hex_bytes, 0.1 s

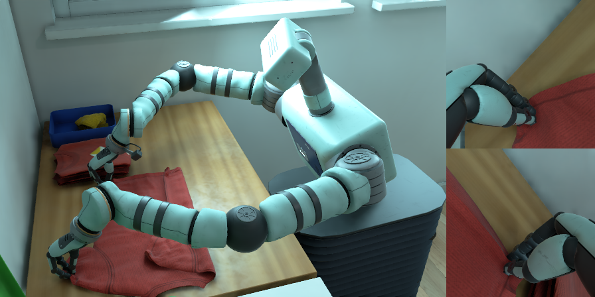R -335 742 995, -1 100 5, -96 0 -29, 0, tips 13 32 105, 17 43 106, 4 40 106. L -338 742 677, 0 100 0, 96 0 29, 0, tips 12 -34 106, 17 -39 104, 3 -43 107. Base. Camera 1536, 0 53 85, 100 0 0

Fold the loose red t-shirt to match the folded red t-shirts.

7F77F37CC7C7808803FFE8008008008008008008008008008038207A5800800800FF2800800800800800800800800800800800800
